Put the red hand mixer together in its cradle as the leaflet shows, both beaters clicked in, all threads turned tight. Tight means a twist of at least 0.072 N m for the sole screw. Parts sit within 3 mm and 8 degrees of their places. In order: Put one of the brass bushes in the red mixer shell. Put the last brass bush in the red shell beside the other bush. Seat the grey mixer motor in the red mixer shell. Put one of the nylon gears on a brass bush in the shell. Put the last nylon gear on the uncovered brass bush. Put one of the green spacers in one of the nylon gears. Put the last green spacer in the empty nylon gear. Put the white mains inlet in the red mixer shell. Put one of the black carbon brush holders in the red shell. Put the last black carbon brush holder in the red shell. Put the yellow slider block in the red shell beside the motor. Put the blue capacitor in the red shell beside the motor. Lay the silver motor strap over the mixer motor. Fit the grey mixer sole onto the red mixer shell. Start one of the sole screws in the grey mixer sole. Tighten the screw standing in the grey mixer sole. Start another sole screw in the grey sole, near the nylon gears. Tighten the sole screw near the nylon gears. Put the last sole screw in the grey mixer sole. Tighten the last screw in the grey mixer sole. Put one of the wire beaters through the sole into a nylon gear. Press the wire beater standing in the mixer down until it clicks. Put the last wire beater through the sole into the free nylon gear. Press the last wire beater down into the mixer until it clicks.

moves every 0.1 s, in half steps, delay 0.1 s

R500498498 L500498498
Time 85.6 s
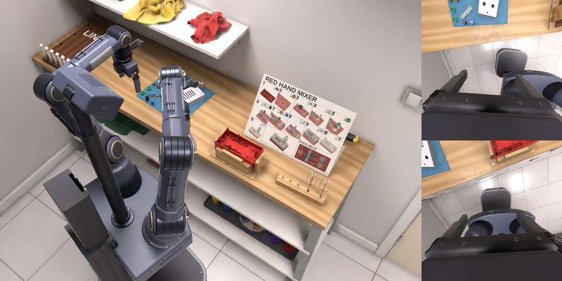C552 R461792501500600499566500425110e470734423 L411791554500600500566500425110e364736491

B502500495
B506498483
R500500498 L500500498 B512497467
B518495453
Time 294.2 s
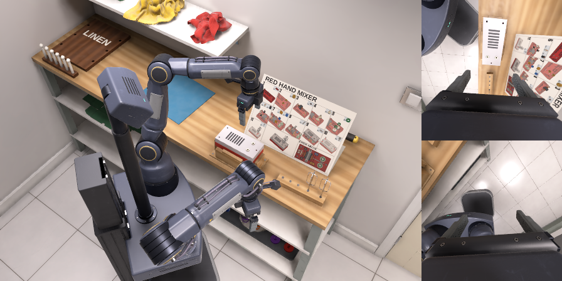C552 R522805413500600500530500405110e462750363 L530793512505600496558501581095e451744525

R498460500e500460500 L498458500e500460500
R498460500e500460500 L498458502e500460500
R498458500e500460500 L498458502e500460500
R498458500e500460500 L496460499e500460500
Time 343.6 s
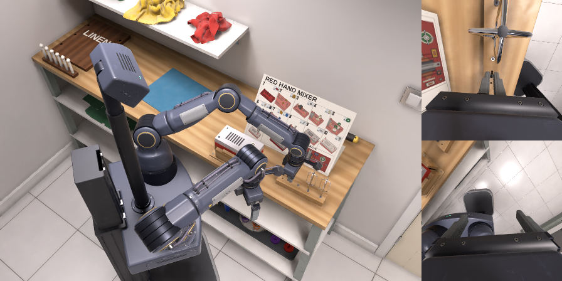C552 R522787413500600500530500405110e462731363 L573855481500600500447500415008e507766511

L460408528500454500500
L438414543500440500500
L424426552500430500500
L415444556500428502500
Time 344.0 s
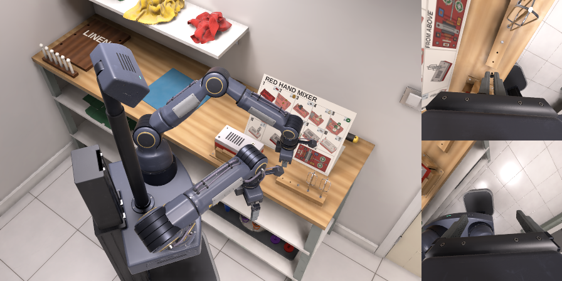C552 R522787413500600500530500405110e462731363 L562837489501600500487501401008e494749517

L410460563500430502500
L407474565500434502500
L419496555500450500500
L439514541500468500500e458480524
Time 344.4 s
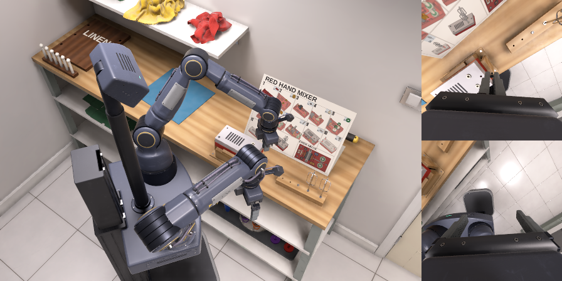C552 R522787413500600500530500405110e462731363 L543832502500600500533500406008e477736523

L465526523500482500500
L486528509500490500500
L498516502
hold
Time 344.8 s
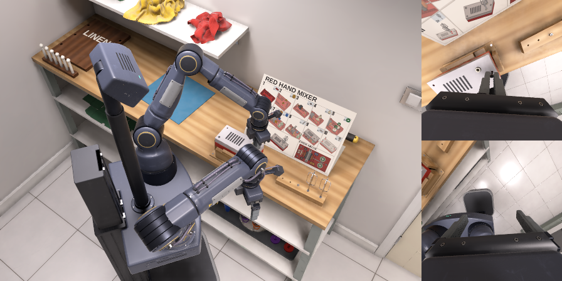C552 R522787413500600500530500405110e462731364 L539837505500600500542500409008e476736525

hold
hold
L498500500
L496502499
L495504497
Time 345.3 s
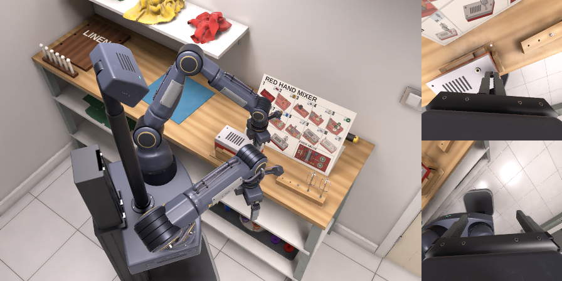C552 R522787413500600500530500405110e462731363 L539837505500600500542500409008e476736525

L496504499
L498504500
L498504500
L498504500
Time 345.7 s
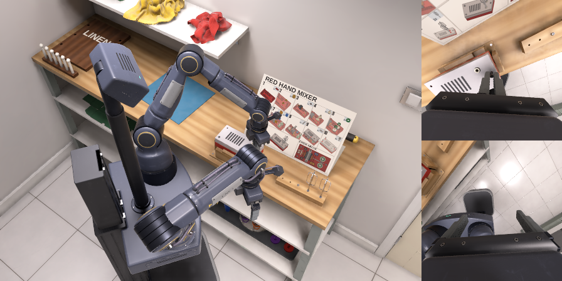C552 R522787413500600500530500405110e462731363 L539838505500600500542500409008e476736525

L498506502
L498506502
L498506502
L498506500
